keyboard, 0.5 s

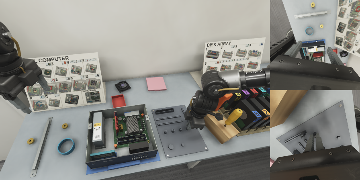R 275 615 325, 0 100 0, -9 0 -100, 8. L -330 343 283, 0 100 0, 18 0 98, 87. Base. Head -3 47. Camera 649, 0 73 68, 100 0 0

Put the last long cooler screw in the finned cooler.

R> a1 r15 x3
